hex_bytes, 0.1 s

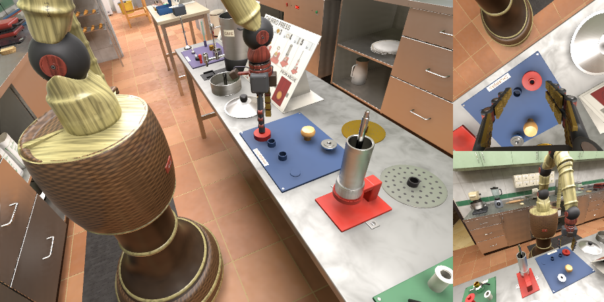R 53 502 728, 0 100 -1, 20 1 98, 81. Base. Camera 584, -9 65 76, 99 14 0

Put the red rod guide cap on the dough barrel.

80D80F8208028037F3638800800800
